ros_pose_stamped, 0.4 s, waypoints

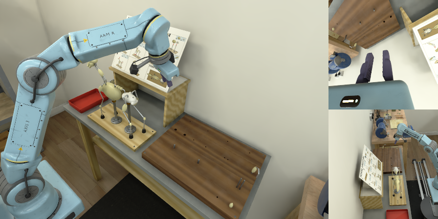R 548 -226 385, 33 -5 -94, 35 93 7, 23. Base. Camera 67 -582 714, 64 47 -61, 62 -78 6
pose: {position: {x: 0.5480, y: -0.2260, z: 0.3855}, orientation: {x: 0.184, y: 0.968, z: 0.004, w: 0.169}}
gripper: {position: 0.0229}
base: {forward: 0.0000, left: 0.0000, turn_left: 0.000}

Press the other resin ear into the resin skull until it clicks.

pose: {position: {x: 0.5481, y: -0.2514, z: 0.3865}, orientation: {x: 0.371, y: 0.885, z: 0.123, w: 0.254}}
base: {forward: 0.0000, left: 0.0002, turn_left: 0.000}
